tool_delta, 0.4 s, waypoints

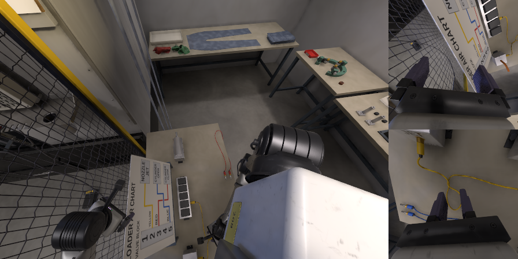R 102 926 -154, -21 94 -26, -49 12 86, 29. L -278 558 -23, -4 98 18, 85 13 -51, 94. Base. Camera 1024, 0 87 49, 100 0 0

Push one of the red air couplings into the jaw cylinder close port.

R397601452511495451500 L500500500 B500500500
